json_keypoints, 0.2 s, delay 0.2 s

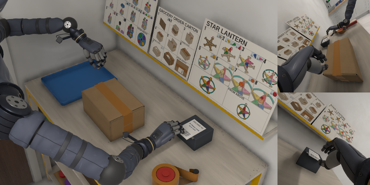R 678 -194 934, 81 10 -57, 57 8 82, 31, tips 15 24 124, 21 70 125, 4 70 126, -12 70 122, -27 73 109. L 522 239 1059, 13 -23 -97, -48 84 -26, 10, tips 15 -34 124, 21 -59 126, 4 -60 125, -12 -60 122, -27 -62 109. Base. Camera 29 -1054 1993, 38 68 -62, 88 -48 0
{"right": {"points": [580.6, -205.9, 1003.0, 663.6, -195.7, 913.3, 692.7, -191.8, 955.2], "thumb": [14.7, 23.6, 124.2], "index": [20.9, 69.5, 125.4], "middle": [3.9, 70.0, 125.6], "ring": [-12.1, 70.1, 121.5], "little": [-27.4, 72.9, 109.4]}, "left": {"points": [507.1, 266.8, 1174.7, 515.1, 251.9, 1054.9, 529.4, 226.6, 1062.8], "thumb": [14.6, -34.3, 124.2], "index": [20.8, -59.4, 125.6], "middle": [4.1, -59.5, 125.1], "ring": [-12.4, -60.2, 121.5], "little": [-27.3, -62.4, 109.1]}, "base": [0.0, 0.0, 0.000]}

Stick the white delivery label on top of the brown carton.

{"right": {"points": [594.0, -203.7, 993.5, 677.1, -193.8, 903.8, 706.2, -190.0, 945.7], "thumb": [14.6, 23.4, 124.3], "index": [20.9, 69.7, 125.4], "middle": [3.9, 70.1, 125.7], "little": [-27.3, 72.8, 109.4]}, "left": {"points": [506.9, 266.5, 1174.6, 514.8, 251.7, 1054.8, 529.2, 226.1, 1062.7], "thumb": [14.6, -33.8, 124.2], "index": [20.7, -59.5, 125.5], "middle": [4.1, -59.7, 125.2], "ring": [-12.4, -60.9, 121.5], "little": [-27.5, -62.4, 109.1]}}
